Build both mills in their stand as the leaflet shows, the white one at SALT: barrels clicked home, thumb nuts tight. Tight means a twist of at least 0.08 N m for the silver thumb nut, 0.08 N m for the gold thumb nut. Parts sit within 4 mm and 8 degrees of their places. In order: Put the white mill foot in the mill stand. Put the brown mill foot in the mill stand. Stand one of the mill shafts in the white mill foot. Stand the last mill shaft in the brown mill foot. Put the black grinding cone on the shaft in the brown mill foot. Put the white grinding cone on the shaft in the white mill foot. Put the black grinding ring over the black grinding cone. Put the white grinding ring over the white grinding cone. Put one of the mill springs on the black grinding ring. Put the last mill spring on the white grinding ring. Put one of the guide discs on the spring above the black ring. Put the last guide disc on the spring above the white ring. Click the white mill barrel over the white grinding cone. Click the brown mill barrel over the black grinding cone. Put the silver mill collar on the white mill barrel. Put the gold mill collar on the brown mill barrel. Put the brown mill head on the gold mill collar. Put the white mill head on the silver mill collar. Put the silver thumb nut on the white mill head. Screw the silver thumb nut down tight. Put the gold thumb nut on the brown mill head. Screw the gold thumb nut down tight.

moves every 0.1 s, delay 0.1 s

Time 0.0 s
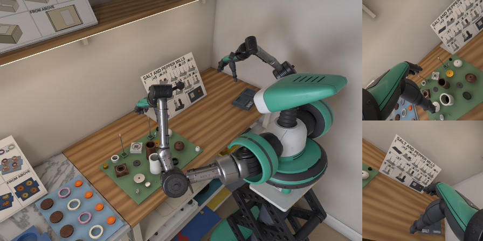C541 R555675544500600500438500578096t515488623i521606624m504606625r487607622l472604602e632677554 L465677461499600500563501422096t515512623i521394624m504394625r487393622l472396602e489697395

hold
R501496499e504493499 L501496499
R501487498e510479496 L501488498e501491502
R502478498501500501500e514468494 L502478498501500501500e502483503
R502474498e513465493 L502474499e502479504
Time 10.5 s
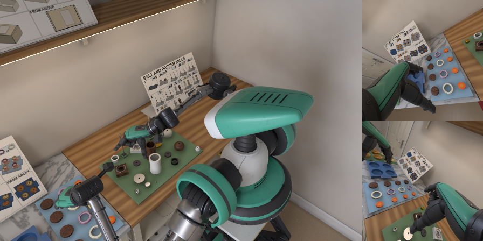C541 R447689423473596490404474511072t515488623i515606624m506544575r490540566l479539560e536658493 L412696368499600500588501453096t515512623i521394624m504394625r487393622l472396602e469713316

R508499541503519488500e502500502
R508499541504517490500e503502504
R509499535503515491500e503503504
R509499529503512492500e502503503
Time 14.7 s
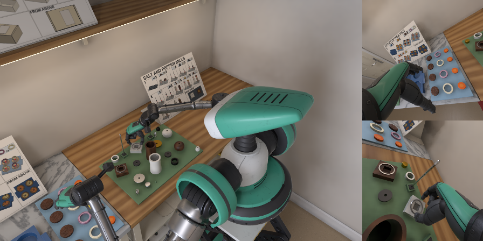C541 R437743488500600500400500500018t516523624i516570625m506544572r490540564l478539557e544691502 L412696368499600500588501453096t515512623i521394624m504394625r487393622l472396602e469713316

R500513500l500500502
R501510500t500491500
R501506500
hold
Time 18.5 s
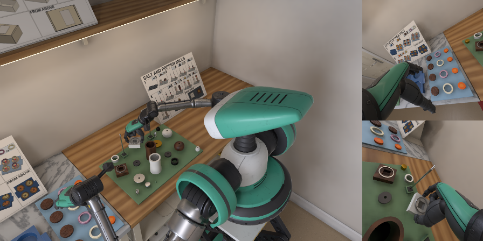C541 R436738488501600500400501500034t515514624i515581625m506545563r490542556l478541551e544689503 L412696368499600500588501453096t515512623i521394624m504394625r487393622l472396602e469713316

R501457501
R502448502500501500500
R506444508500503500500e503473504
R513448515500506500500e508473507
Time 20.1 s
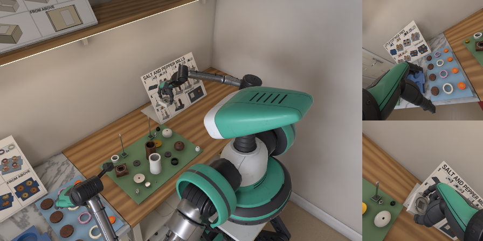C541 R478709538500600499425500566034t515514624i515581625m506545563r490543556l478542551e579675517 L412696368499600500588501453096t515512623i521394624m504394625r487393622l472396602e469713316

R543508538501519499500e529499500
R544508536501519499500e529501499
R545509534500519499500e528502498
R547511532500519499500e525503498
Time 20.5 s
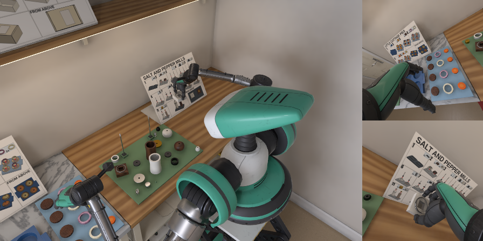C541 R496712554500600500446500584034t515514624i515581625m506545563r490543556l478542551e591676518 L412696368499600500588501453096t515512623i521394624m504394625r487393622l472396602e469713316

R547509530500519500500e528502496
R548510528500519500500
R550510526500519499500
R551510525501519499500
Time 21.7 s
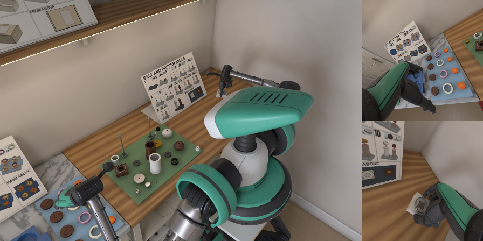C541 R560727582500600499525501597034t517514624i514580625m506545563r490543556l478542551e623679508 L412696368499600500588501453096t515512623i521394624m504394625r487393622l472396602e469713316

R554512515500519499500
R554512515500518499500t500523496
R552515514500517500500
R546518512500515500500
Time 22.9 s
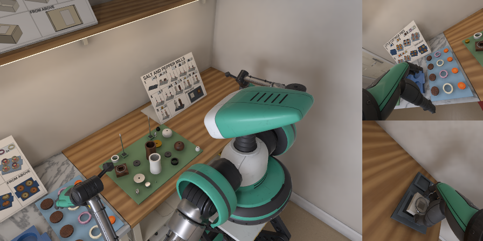C541 R594742592500600499560500580034t515514624i514581625m506545563r490543556l478542551e630679504 L412696368499600500588501453096t515512623i521394624m504394625r487393622l472396602e469713316

R497500500500499496500
R495501500501498492500
R495502500501498490500
R495503501501498491500
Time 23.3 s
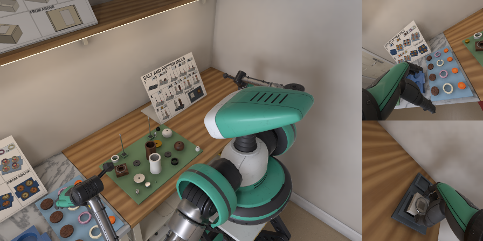C541 R593742592508600500559495581034t514514624i514581625m506545563r490543556l478542551e628680505 L412696368499600500588501453096t515512623i521394624m504394625r487393622l472396602e469713316

R497504501
R498505500500499498500
R498503499
R497501499
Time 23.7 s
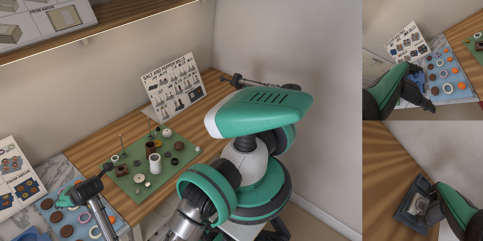C541 R592744592514599501557491582034t514514624i514581625m506545563r490543556l478542551e625681507 L412696368499600500588501453096t515512623i521394624m504394625r487393622l472396602e469713316

R499502500500500505500
R502505500499500509500
R504506500498500510500
R504506500499500508500
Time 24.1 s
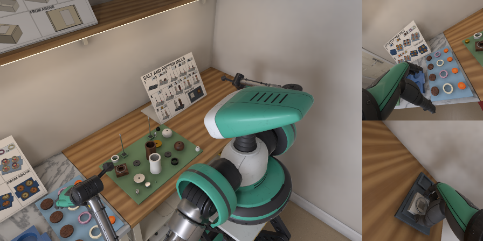C541 R592746592506600500557496582034t514514624i514581625m506545563r490543556l478542551e627681506 L412696368499600500588501453096t515512623i521394624m504394625r487393622l472396602e469713316

R502504500499500505500
R501502500
R501502500500500500500
hold
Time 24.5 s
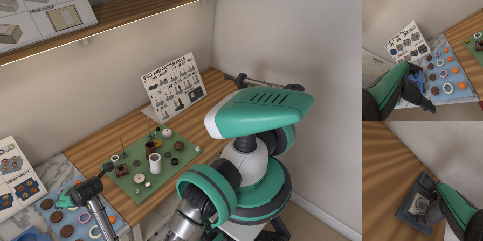C541 R592746592500600499557501582034t514514624i514581625m506545563r490543556l478542551e628680505 L412696368499600500588501453096t515512623i521394624m504394625r487393622l472396602e469713316

hold
Rt501517498i502483498
Rt501506500i501494500
Rt500499500i500501500
R500502500t500499500
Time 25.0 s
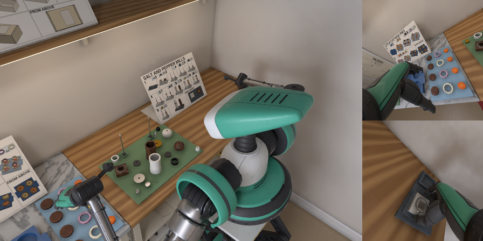C541 R592746592500600499557500582034t514513624i515581625m506545563r490543556l478542551e628680505 L412696368499600500588501453096t515512623i521394624m504394625r487393622l472396602e469713316

Rt500499500i500502500
Rt500498500i500503500
Rt500494500i500506500m500500502r500499501l500499501
Rt500490500i500512500m500499505r500499502
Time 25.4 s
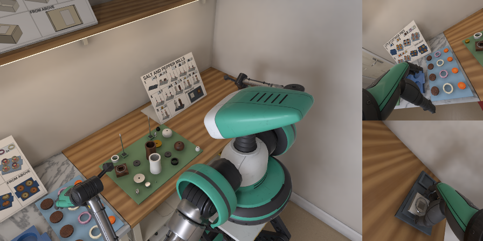C541 R592747592501600499557500582038t514510624i514583625m506545563r490543556l478542551e628680505 L412696368499600500588501453096t515512623i521394624m504394625r487393622l472396602e469713316

Ri501514500m500500506r500498506l501498505
Rt501496500i501508500m500500506r500499504l501499503
R500498500i501499500m500500506l501499506
R500488499i500496500r500500502
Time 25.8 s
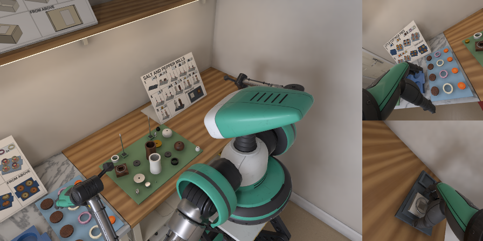C541 R592747592501600499557500582053t515502625i515596625m506544570r490541561l478540555e628680505 L412696369499600500588501453096t515512623i521394624m504394625r487393622l472396602e469713316

R497477498l501499504
R484474490500497500500r500500502l500500502
R469476481500495501500r500500502
R459481474501494501500r500500502
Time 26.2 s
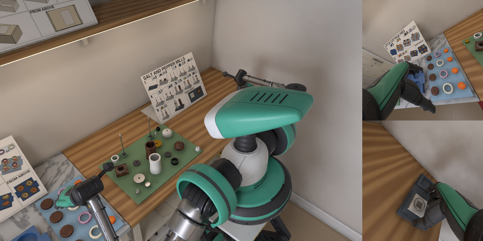C541 R588739589500600499555500584051t515502625i515592625m506544574r490541563l478539559e629679504 L413696368499600500588501453096t515512623i521394624m504394625r487393622l472396602e469713316

R455485472501493502500r500500502
R453489471500492502500m500500501
R453489471500493502500r500500501
R454489471500493502500
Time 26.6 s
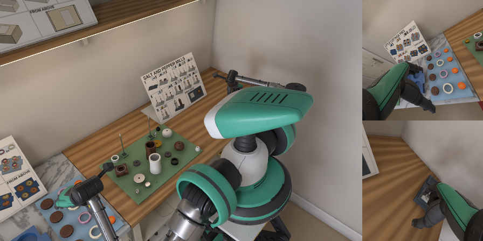C541 R569732577498600501546500589051t515502625i515592625m506544574r490541565l478539560e629679505 L412696368499600500588501453096t515512623i521394624m504394625r487393622l472396602e469713316

R454488471501493502500
R454489471500493501500
R453489471500492502500
R453489471500492502500e479500511
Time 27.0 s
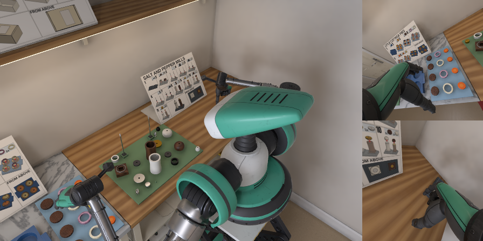C541 R549728565496600502537500593051t515502625i515592625m506544575r490541566l478539560e623680508 L412696368499600500588501453096t515512623i521394624m504394625r487393622l472396602e469713316

R454489471500493502500
R454489470500493502500
R455491469500493502500
R455492469501493502500
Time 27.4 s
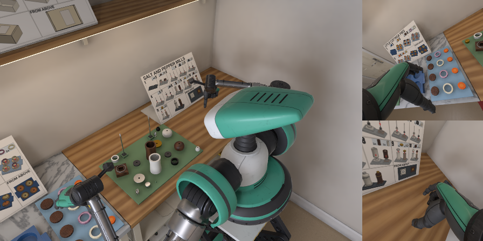C541 R530723552493600502527500596051t515502625i515592625m506544575r490541566l478539560e613681513 L412696368499600500588501453096t515512623i521394624m504394625r487393622l472396602e469713316

R456493468500492502500
R456494467500492502500e466501507
R457494466500493502500e466499506
R457496465500493502500
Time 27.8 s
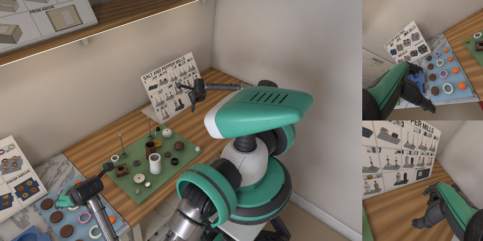C541 R514721541490600502517500598051t515502625i515592625m506544575r490541566l478539560e599682517 L412696368499600500588501453096t515512623i521394624m504394625r487393622l472396602e469713316

R457497464500492502500
R458498464500492502500
R459499463500493502500
R460500463500493502500e462501495
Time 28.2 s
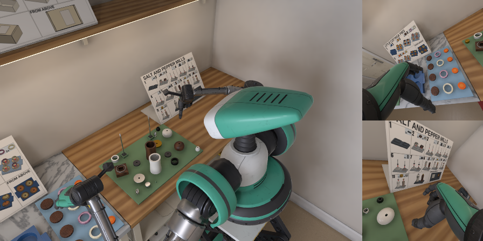C541 R493719524487599500505500600051t515502625i515592625m506544575r490541566l478539560e583683517 L412696368499600500588501453096t515512623i521394624m504394625r487393622l472396602e469713316

R460501462500492503500e463499493
R461502461500492503500e464501491
R462504460500492502500e462503488
R462505460500493502500e463503486
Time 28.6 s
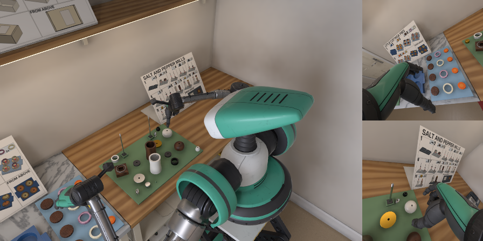C541 R477720507484599499494500600051t515502625i515592625m506544575r490541566l478539560e566684514 L412696368499600500588501453096t515512623i521394624m504394625r487393622l472396602e469713316

R463505460500493502500e464502484
R463506459500493503500
R463505459499492503500
R464506459499492502500
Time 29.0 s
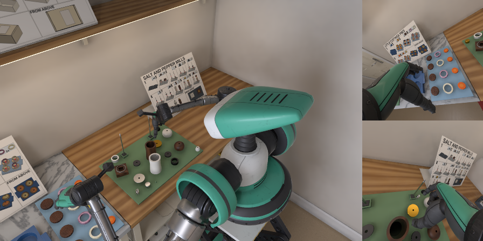C541 R460722490482598497484500599051t515502625i515592625m506544575r490541566l478539560e550685507 L412696368499600500588501453096t515512623i521394624m504394625r487393622l472396602e469713316

R464506459500493502500e468501475
R464506459500493503500e469499473
R463506459499492503500e471500471
R464506459499492502500e472499468
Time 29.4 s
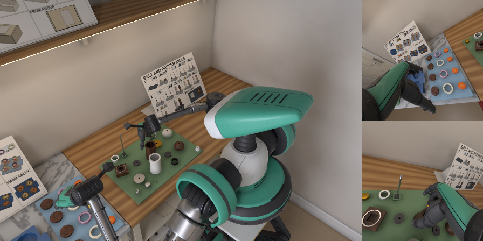C541 R445725473480598494473500596051t515502625i515592625m506544575r490541566l478539560e536686496 L412696368499600500588501453096t515512623i521394624m504394625r487393622l472396602e469713316

R464509460500493502500e474493467
R466516465500494503500e477496467
R471525472500495502500e482505469
R481527482
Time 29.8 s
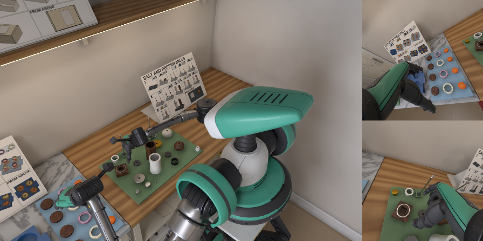C541 R430731456479597492464500593051t515502625i515592625m506544575r490541566l478539560e525684482 L412696368499600500588501453096t515512623i521394624m504394625r487393622l472396602e469713316

R489524492500499501500
R496514499
hold
hold
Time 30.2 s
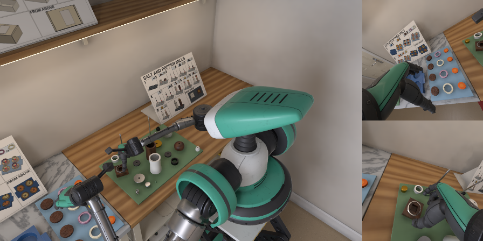C541 R426739453478597491462500593051t515502625i515592625m506544575r490541566l478539560e521688475 L412696368499600500588501453096t515512623i521394624m504394625r487393622l472396602e469713316

hold
hold
R498508498
R496516497499500501500
R496519497
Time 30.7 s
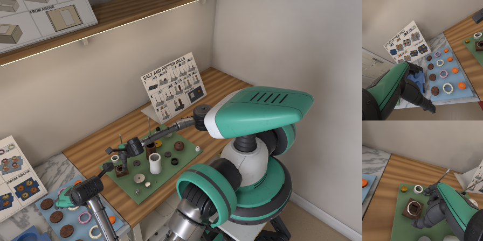C541 R426740453478597491462500593051t515502625i515592625m506544575r490541566l478539560e521689474 L412696368499600500588501453096t515512623i521394624m504394625r487393622l472396602e469713316

R497516499
R498514499
R499511500
R500506500
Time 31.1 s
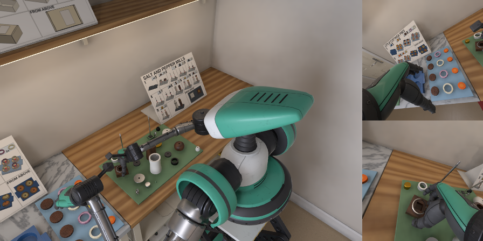C541 R424747452477597490462500593051t515502625i515592625m506544575r490541566l478539560e521692472 L412696368499600500588501453096t515512623i521394624m504394625r487393622l472396602e469713316

hold
hold
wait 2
Rt500504500i500494500
hold
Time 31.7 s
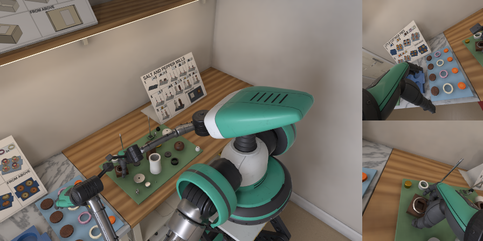C541 R424749452477597490462500593051t515502625i515592625m506544575r490541566l478539560e521693471 L412696368499600500588501453096t515512623i521394624m504394625r487393622l472396602e469713316

Rt500504500i500494500
Rt500504500i500494500
Rt500504500i500494500
Rt500504500i500494500
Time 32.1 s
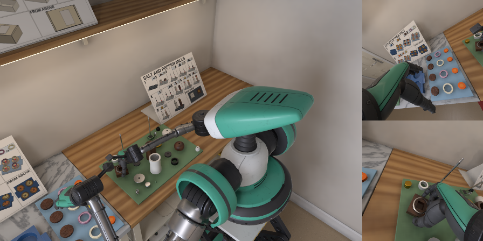C541 R424749452477597491462500593041t515507625i515583625m506544575r490541566l478539560e521693471 L412696368499600500588501453096t515512623i521394624m504394625r487393622l472396602e469713316

Rt500504500i500495500
Rt500504500i500495500
Rm500500499
Rt500512499i501488499m500500497r500500498l501500498
R500498500t501520498i502480497r500500497
R500495500t501521497i502479496m500500497l501500497
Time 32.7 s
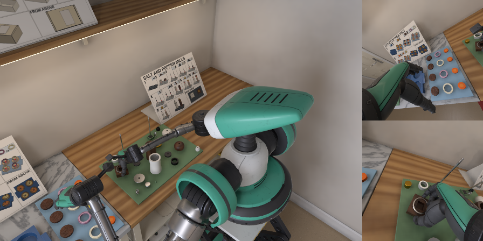C541 R424749452477597491462500593036t515510624i515579625m506544573r490541565l479539559e521693471 L412696368499600500588501453096t515512623i521394624m504394625r487393622l472396602e469713316

R500491500t501523497i502477496m500500497r500500497
R501487500m500500497r500500497l501500498
R501482500m500500497l500500498
R500478500m500500497r500500497l500500498
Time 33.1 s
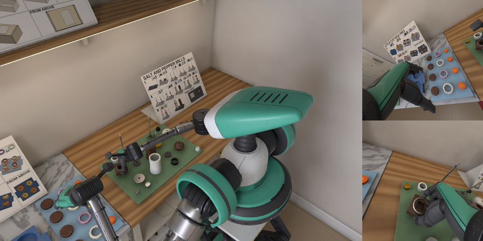C541 R424745452477597491462500593035t515511625i514578625m506544569r490540561l479540556e521692472 L412696368499600500588501453096t515512623i521394624m504394625r487393622l472396602e469713316

R500481500
Rm500500497r500501497l500501498
hold
Rm500500497l500501498
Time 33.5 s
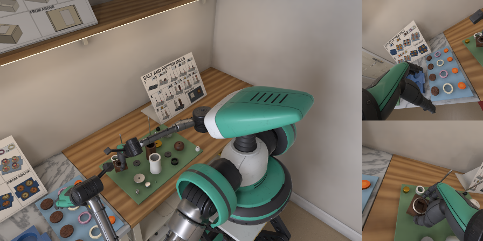C541 R424739452477597491462500593035t515511625i514578625m506544565r490541558l478540553e521689473 L412696368499600500588501453096t515512623i521394624m504394625r487393622l472396602e469713316

hold
R500493500m500501498r500501499l500501498
R501481501
R506468507500501500500
R514460516500502500500r499501499e506475521
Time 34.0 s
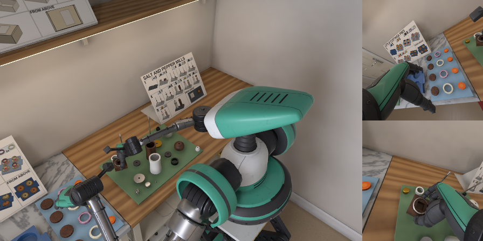C541 R424735452477597491462500593035t515511625i514578625m506545562r490542556l478541551e521688473 L412696368499600500588501453096t515512623i521394624m504394625r487393622l472396602e469713316

R523463526500504500500e515473532
R532475535500506499500e523483538
R537489541499507499500e528495540
R539498543500507499500e532500539
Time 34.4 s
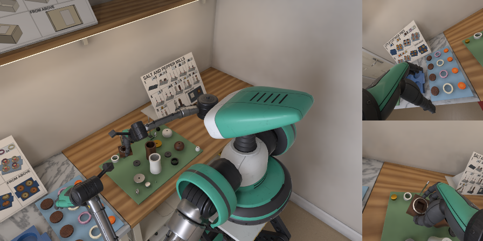C541 R431722460476597492466500594036t515511625i514578625m506545562r490543556l478542551e526679485 L412696368499600500588501453096t515512623i521394624m504394625r487393622l472396602e469713316

R539502544500506499500e535502537
R539503543500507499500e538503534
R540503543500507499500e538503530
R540503543500507500500e540502527
